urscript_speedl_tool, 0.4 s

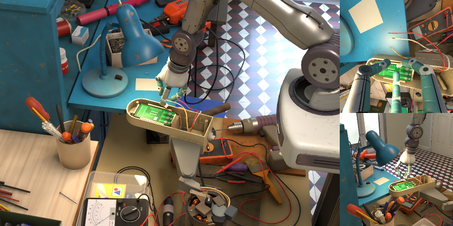R 32 1046 1180, -20 97 11, 63 22 -74, 26, tips 0 -20 123, 17 10 123, -17 10 123. Camera 1103, 3 68 73, 100 -4 0

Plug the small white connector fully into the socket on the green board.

speedl(in_tool([-0.012, 0.000, 0.026, 0.01, -0.01, -0.36]), a=5)
rq_move(199)
set_thumb([0.000, 0.000, 0.000])
set_index([0.000, 0.000, 0.000])
set_middle([0.000, 0.000, 0.000])
